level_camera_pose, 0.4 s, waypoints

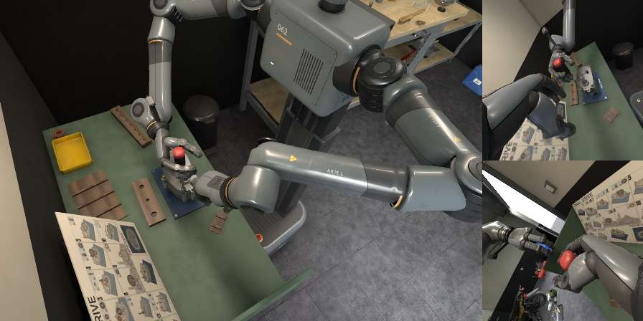R -62 658 446, 95 0 -30, -29 26 -92, 26, tips 17 26 124, 25 68 125, 6 69 125, -15 69 121. L 2 642 326, -1 100 0, 79 1 -62, 58, tips 16 -9 124, 27 -84 125, 6 -84 125, -13 -40 67. Base. Camera 1807, 8 82 57, 99 -10 0
R485664361595500470471526408026t500500500i500500500m500500500r500500500 L501661331499600500579501438058t500500500i500500500m500500500r500500500 B500500500

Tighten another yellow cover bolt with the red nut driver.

R485665366599501516515534407008t500510500i499490500m500491500r500491500 L501661332499600500579501438058i501500500
